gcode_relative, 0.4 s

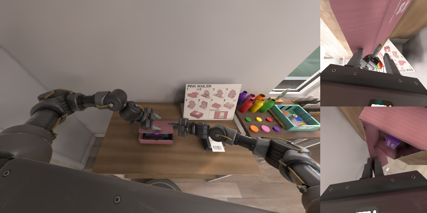R 498 13 145, 26 87 -41, -74 -10 -67, 7. L 452 81 219, 25 -59 -77, 97 13 21, 59. Base. Camera 125 15 770, 64 11 -76, 17 -99 0

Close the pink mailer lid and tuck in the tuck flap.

T1 G91 G1 X-7.3 Y-1.1 Z-9.0 A1.2 B-6.8 C-0.3 S0.0
T2 G91 G1 X2.2 Y-0.5 Z-57.0 A0.3 B-4.6 C0.2 S59.5
